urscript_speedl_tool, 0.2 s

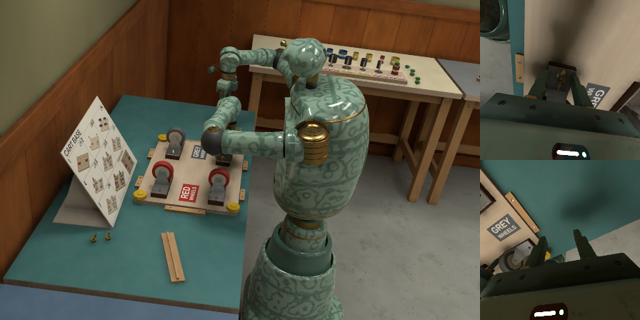R 38 916 2018, -1 100 0, 35 0 94, 52. L 55 1016 1760, 1 100 0, -100 1 5, 45. Base. Camera 1073, 6 50 86, 99 -12 0

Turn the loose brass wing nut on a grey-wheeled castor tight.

speedl(in_tool([0.000, 0.000, 0.000, 0.00, 0.00, 0.00]), a=5) # right
rq_move(135) # right
speedl(in_tool([-0.071, -0.090, -0.046, 0.00, 0.00, 0.02]), a=5) # left
rq_move(151) # left
set_base([0.000, 0.000, 0.00])
